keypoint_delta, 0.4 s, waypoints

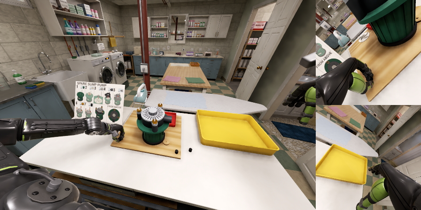R 471 214 291, 0 100 -1, 50 1 87, 96, tips 15 -12 123, 21 106 124, 4 106 125, -13 107 122, -28 104 102. L -237 534 432, -1 100 -1, -38 -1 -92, 8, tips 15 -35 124, 24 -56 125, 7 -59 125, -10 -43 56, -22 -42 51. Base. Camera 1423, 0 55 84, 100 0 0

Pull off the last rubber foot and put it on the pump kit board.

R500500499 L500504500503501507497500492t501489497i498505498m500506497r500500500l501501501 B500500500
